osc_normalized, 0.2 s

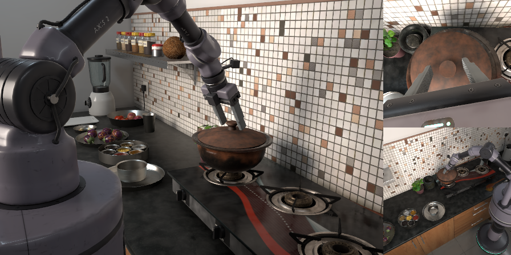R 635 318 263, 47 13 -87, 24 -97 -1, 69. Camera -12 -653 559, 44 86 -26, 89 -46 0

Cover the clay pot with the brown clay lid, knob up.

[0.000, 0.000, 0.000, 0.000, 0.000, 0.000, -0.26]
